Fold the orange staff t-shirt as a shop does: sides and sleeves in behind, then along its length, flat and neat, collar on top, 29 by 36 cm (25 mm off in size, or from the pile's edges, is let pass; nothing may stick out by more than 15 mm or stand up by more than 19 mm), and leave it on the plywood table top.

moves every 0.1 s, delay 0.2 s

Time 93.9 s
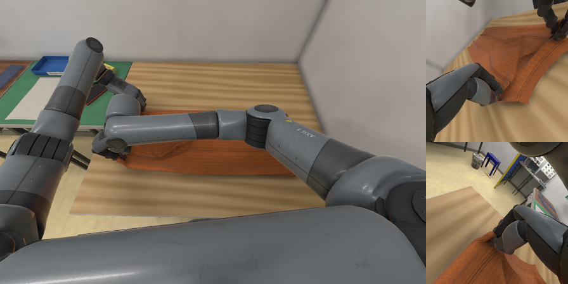C560 R420630314500600499401500485000t516531623i523547624m506548625r487547621e533581309 L422631367503600499403503523000t516454621i524443625m506438624r486442621e410582290

L501503500500500499500m500497500r499494500
hold
Lt500502500
hold
hold
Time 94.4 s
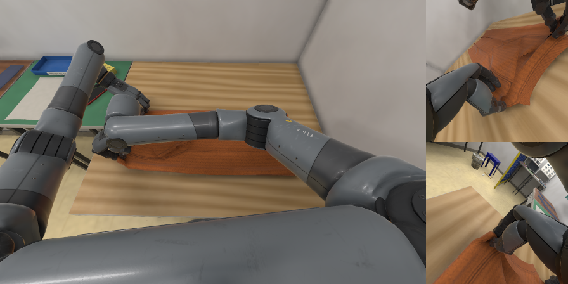C560 R420630314500600499401500485000t516531623i523547624m506548625r487547621e533581309 L422632367507600499403507525036t516480624i526427625m506427624r485427621e411581291

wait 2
L500501498500501499500
L500502496499501498500
L500503495499501497500
L500503495499502498500
L500502496
hold
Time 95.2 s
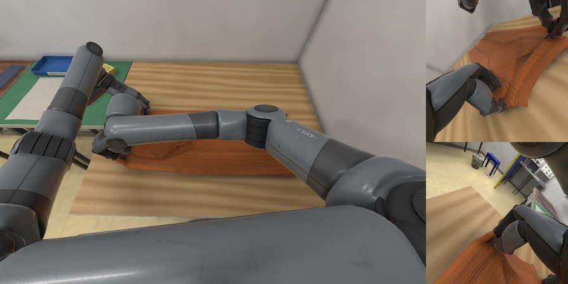C560 R420630314500600499401500485000t516531623i523547624m506548625r487547621e533581309 L422633365510599498404510526036t516480624i526427625m506427624r485427621e411582291

L500500499500500499500
hold
hold
L500501500
L500502500
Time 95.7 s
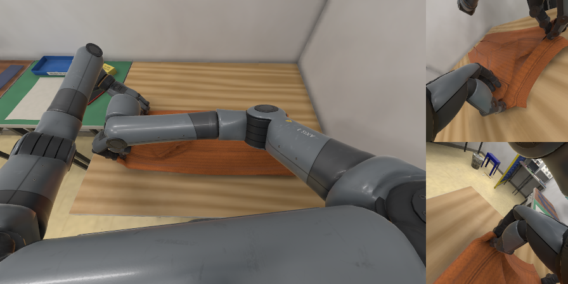C560 R420630314500600499401500485000t516531623i523547624m506548625r487547621e533581309 L422634364511599497404511527036t516480624i526427625m506427624r485427621e411582291

L500503500
L501503500
L501503500
L500504500
hold
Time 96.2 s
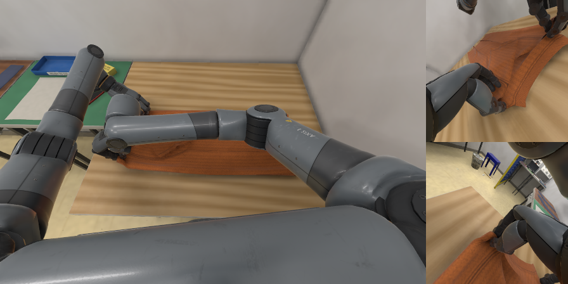C560 R420630314500600499401500485000t516531623i523547624m506548625r487547621e533581309 L422635364511599497404511527036t517480624i526427625m506427624r485427621e411582291

L501504499
hold
hold
Lt501499500
hold
L500504500
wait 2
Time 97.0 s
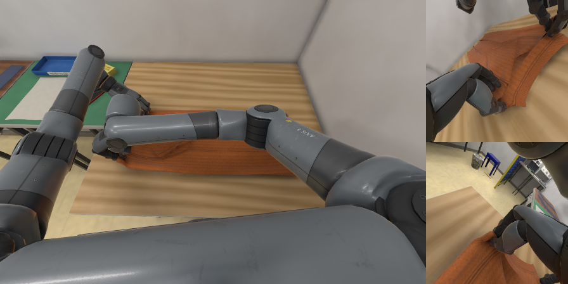C560 R420630314500600500401500485000t516531623i523547624m506548625r487547621e533581309 L422635365510599498404510527036t517480624i526427625m506427624r485427621e411582291

hold
Lt500497500i500505499m500503500r500503500
L500504499500500500500t500495500i499507499m500505500r501506500
L500505499500500501500
Lt500496500i500504500m500505500r501506500
L499504500499500499500t500496500i500504500m500505500r501506500
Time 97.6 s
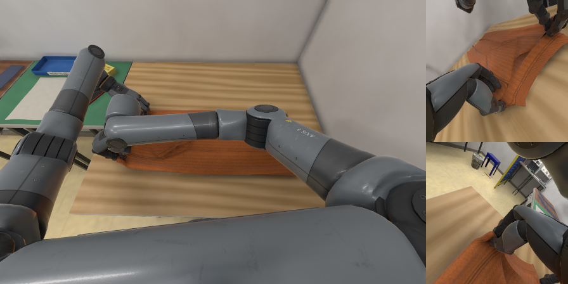C560 R420630314500600500401500485000t516531623i523547624m506548625r487547621e533581309 L422635365509600498404509527030t517477623i525432624m506430624r485431621e411582291

L499505500499500498500t500496500i500504500m500505500r501506500
L499505500499500497500t500496500i500505500m500505500r501506500
Lt500496500i500505500m500505500r501506500
L500505500499500498500t500495500i500505500m500505500r501506499
L500505500499500498500t501495500i500505500m500506500r501506499
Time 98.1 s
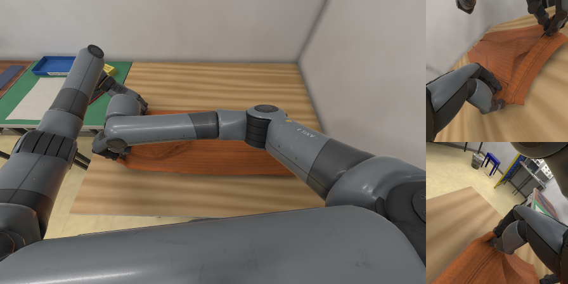C560 R420630314500600500401500485000t516531623i523547624m506548625r487547621e533581310 L421635365511599498404511527020t516473624i525438625m506437625r486440621e411582292

L499505500499500498500t500495500i499506500m500506500r501506500
L499505499499500498500t500495500i499506500m500506500
L499505499499500498500t500495500i499507499m500507499r500505500
L499505500499500498500t500494500i499507499m500507499r500505500
L499505500499500498500t500494500i499507499m500502499
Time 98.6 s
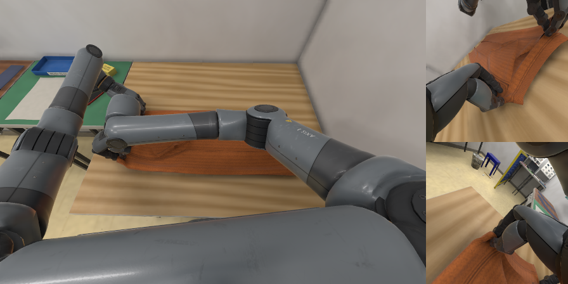C560 R420630314500600500401500485000t516531623i523547624m506548625r487547621e532581310 L421635365513599497405514527008t516468624i524444625m506443626r487448621e412580293

Lt500493500
Lt501492498m500505498
Lt502480492i499512495m500510496
Lt504469486i498519492m500513495
Lt505466483i498522490m500511495
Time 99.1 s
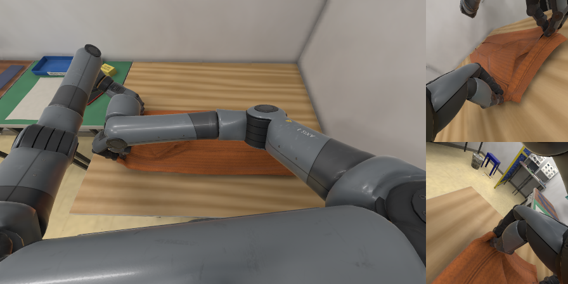C560 R420630314500600500401500485000t516531623i523547624m506548625r487547621e533581310 L421635365515599497405515527000t516463624i524448625m506447625r487452621e413579294

L500504499
L499504499499499500500m500510495
hold
L500504500
hold
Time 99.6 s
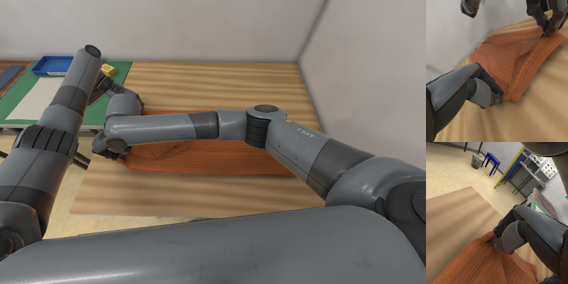C560 R420630314500600500401500485000t516531623i523547624m506548625r487547621e533581309 L421635365515599496405516527000t515462623i524451624m506450624r487453621e413579294

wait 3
R499500500 L499501500500500501500
R498500500 L498498500500499502500
R497499500 L498494500501499503500
R497499499 L498491501501499504500
R497499499 L498490501501498504500
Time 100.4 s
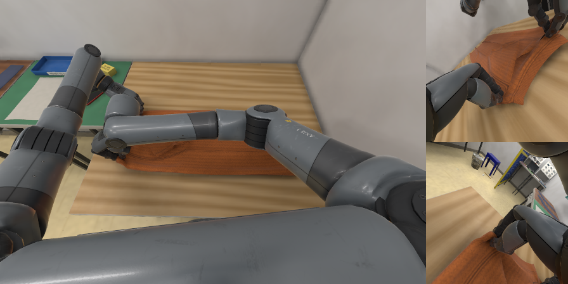C560 R420630313500600499401500485000t516531623i523547624m506548625r487547621e532581309 L420635365513599496404514526000t515459623i523455623m506449625r487453621e412580293

R497499499 L498490500501498504500
R497499499 L498491500501499503500
R498499500501500500500 L499492501501499503500
R499500500
L500499500
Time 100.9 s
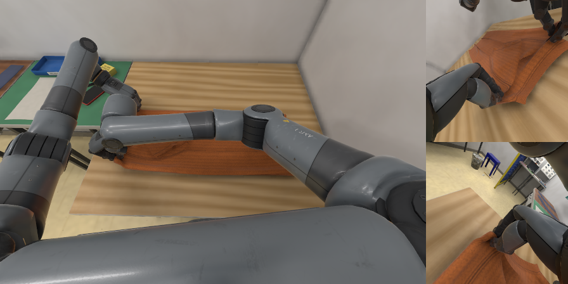C560 R418629313500600500401500485000t516531623i523547624m506548625r487547621e531580309 L419629365506600498403506524000t514459623i523455623m506449625r487453621e409581290

R500500500
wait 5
R497500500500501501500 L497500500500500501500
R494500500499501502500 L494500500500499502500
R491500500499501502500e495498499 L492500500501499504500
R490500500500501503500e495495501 L491500500501499504500
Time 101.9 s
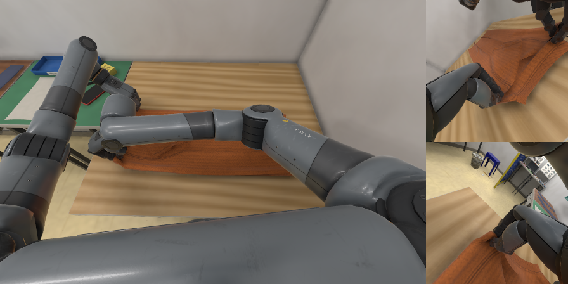C560 R418629313499600500401500486000t516531623i523547624m506548625r487547621e530580309 L419629365504600499403505523000t514459623i523455623m506449625r487453621e408581290

R490500500500501504500e495495501 L491500500501498504500
R489500500499501504500t505535485e494495500 L490500501501498505500
R488500500499502504500e493495500 L489500501501498505500
R488500500500502504500e494496499 L489500501501498505500
R489500500500501504500e494496499 L491500500501498505500
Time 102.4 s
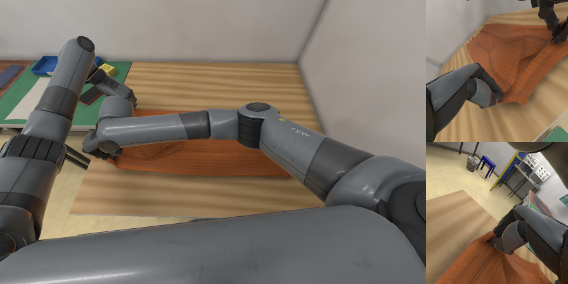C560 R412629313494600499401494488000t516532623i523547624m506548625r487547621e527578308 L413629366497600500402497521000t514459622i523455623m506449625r487453621e407581289

R490500501500501503500e494494500 L492500500501499505500
R492500500499501503500e495495500 L492500501501499504500
R494500500499501503500e496496501 L493500501501499503500
R496500500
hold
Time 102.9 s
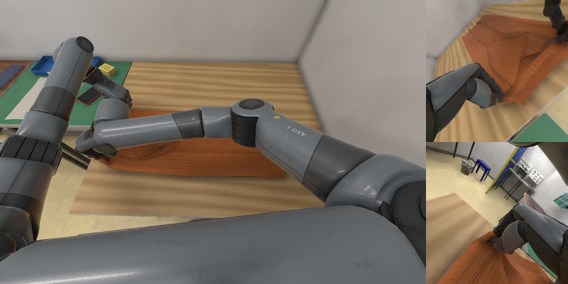C560 R406629314487599498401487490000t516532624i524547624m506548625r487547621e524575308 L408629366488599502402488518000t514459622i523455623m506449625r487453621e405580288

Lm500512494
hold
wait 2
R502497500 L502496500500499500500
R504493500500501500500e505493506 L504492500
R506490500e507489509 L506490500500499501500
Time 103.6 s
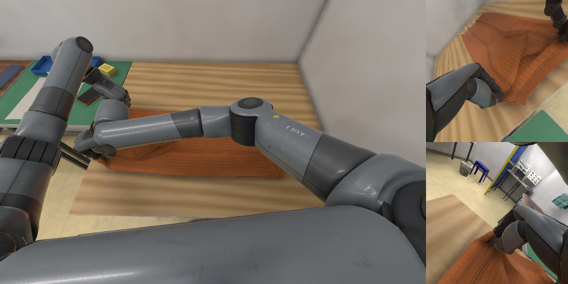C560 R405629314486599498401486491000t516532624i524547624m506548625r487547621e523574308 L407629366486599502402486517000t514459622i523455623m506449625r487453621e405580287

R507489499500501501500e509490509 L507490499500498501500
R508489499500502501500 L508489499501498501500
R508487499 L509487500
R510487499500501501500 L510486500500498501500
R511486500500502501500 L511486500500498501500
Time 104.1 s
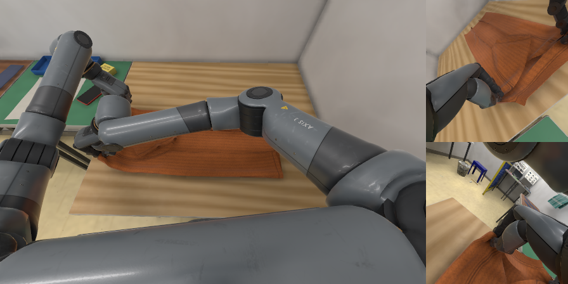C560 R408624314485599499401485493000t516532624i524547624m506548625r487547621e528570312 L411623366485599502402485514000t514459622i523455623m506449625r487453621e404581286

R513487499500502501500 L513487500500498501500e495496498
R514486499500502501500 L514486500500498501500e492492498
R515485499500502501500 L515485499500498501500
R517484499500502501500 L517484499500498501500
R518484499499502501500e520503503 L519484499501498501500e498495501
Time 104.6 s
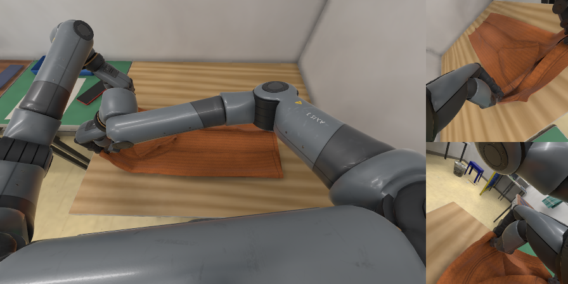C560 R415616313483598500402483497000t516532624i524548624m506548625r487547621e536570316 L417615366483598502402482511000t514459622i523455623m506449625r487453621e402579286

R520485499499502501500e521504502 L520485499501498501500e495491501
R520488498500502501500 L520488499500498501500e498493502
R520491498500501501500 L521490499500498501500
R520493499500501501500 L521493499500498501500
R520496499500502501500 L520496499500498501500
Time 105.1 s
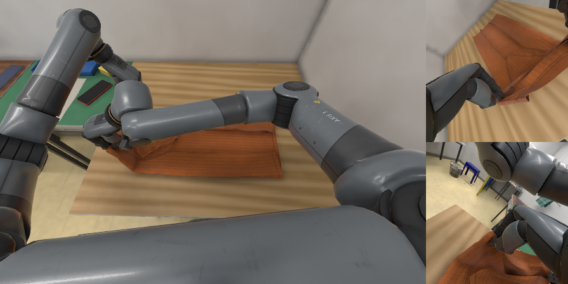C560 R426608313480598500402480501000t516532624i524548624m506548625r487547621e547571317 L428608366480598501402480507000t514458622i523455623m506449625r487453621e400576286

R520498499500502501500 L520497499500499501500
R519498499500501501500 L520498499500499501500
R518498498500501501500 L519498499500499501500
R518499498500501501500 L519498499501499501500
R517499499500501501500 L518499499501499501500
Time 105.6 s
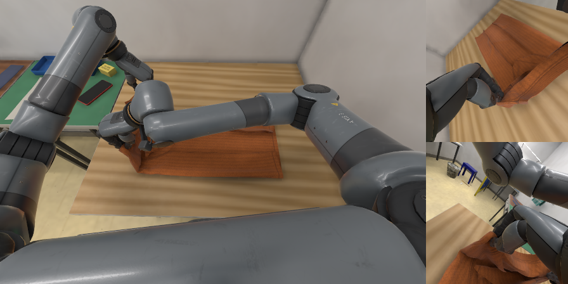C560 R436606312478597501403478503000t516532624i524548624m506548625r487547621e559573317 L439606365478597501403478504000t514458622i523455623m506449625r487453621e403577288

R516499499499501501500 L516499499500499502500
R515499499500501501500 L515499499
R514500499500501501500 L514499499
R512500499 L513500499500500501500
R510500499 L511500499
